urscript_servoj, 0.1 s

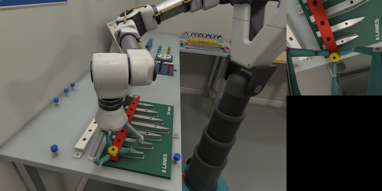R joints 66 15 -90 97 65 -87 -20, 510 68 28, 0 0 -100, -22 98 0, 35, tips 0 -24 167, 20 12 167, -20 12 167. Torso joints 472. Base. Camera 552 404 473, -30 -79 -54, -95 31 7
servoj([1.1443, 0.2593, -1.5722, 1.6930, 1.1382, -1.5137, -0.3441])
rq_move(205)
set_thumb([0.000, -0.024, 0.167])
set_index([0.020, 0.012, 0.167])
set_middle([-0.020, 0.012, 0.167])
set_torso([0.472])
set_base([0.000, 0.000, 0.0000])

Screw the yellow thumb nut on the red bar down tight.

servoj([1.2107, 0.2625, -1.6512, 1.6987, 1.1934, -1.4475, -0.9014])
rq_move(204)
set_thumb([0.000, -0.023, 0.167])
set_index([0.021, 0.012, 0.167])
set_middle([-0.021, 0.011, 0.167])
set_base([0.000, 0.000, 0.0002])
